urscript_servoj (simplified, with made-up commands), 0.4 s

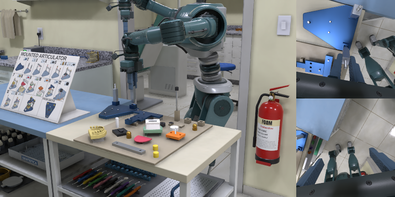R joints 116 37 -92 106 -66 97 -109, 398 -124 1191, 0 0 -100, 0 -100 0, 110. L joints 91 57 -101 122 85 -82 25, 378 219 982, 0 0 -100, -64 -77 0, 17. Torso joints 464. Base. Camera 417 1707 1332, -7 -96 -26, -100 8 -2
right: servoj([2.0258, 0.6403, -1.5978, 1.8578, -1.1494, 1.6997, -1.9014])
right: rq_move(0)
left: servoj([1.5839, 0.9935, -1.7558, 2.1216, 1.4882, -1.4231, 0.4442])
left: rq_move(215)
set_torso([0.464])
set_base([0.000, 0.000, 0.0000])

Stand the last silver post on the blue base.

left: servoj([1.5685, 0.9890, -1.7631, 2.1176, 1.4693, -1.4135, 0.4468])
left: rq_move(255)
set_base([0.000, 0.000, -0.0001])
